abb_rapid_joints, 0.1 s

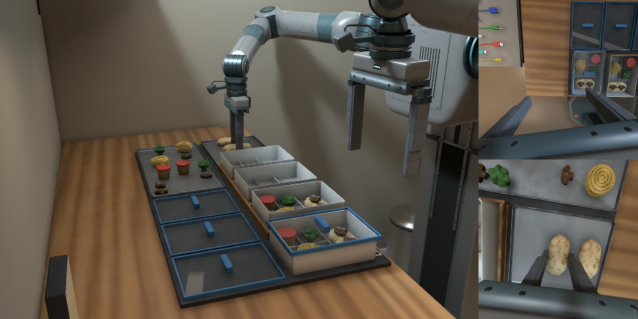R joints 105 76 -123 122 -97 72 55, 449 -439 883, 0 0 -100, -15 -99 0, 45. L joints 106 58 -90 108 -77 101 -129, 552 347 1115, 0 0 -100, 0 -100 0, 128. Torso joints 718. Base. Camera 1098 928 1399, -40 -84 -35, -90 44 -2
T_ROB_R: MoveAbsJ [104.5,75.9,-122.7,122.3,-97.4,72.4,55.2], vmax, fine, tool0;
T_ROB_R: g_MoveTo 45.3;
T_ROB_L: MoveAbsJ [106.4,57.7,-89.6,107.5,-77.3,100.7,-128.9], vmax, fine, tool0;
T_ROB_L: g_MoveTo 128.0;
Set_torso [717.6];
Set_base [0.0,0.0,0.0];

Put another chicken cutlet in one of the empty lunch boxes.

T_ROB_R: MoveAbsJ [105.8,76.3,-121.9,122.8,-96.3,74.0,54.9], vmax, fine, tool0;
T_ROB_R: g_MoveTo 43.9;
Set_base [0.0,-0.1,0.0];
